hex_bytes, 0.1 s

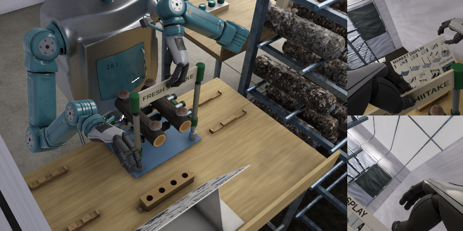R -80 731 552, 51 57 -64, 36 -82 -45, 35, tips 15 22 124, 24 72 125, 6 72 126. L 11 713 863, -26 94 -22, -62 1 78, 1, tips 15 -39 124, 24 -54 126, 6 -55 125. Base. Camera 1066, 2 70 71, 100 -3 0

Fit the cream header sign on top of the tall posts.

800800800800800800A1F8008008008008008008008008007F080981181080C7F5FFF800800800800800800800800800800800800
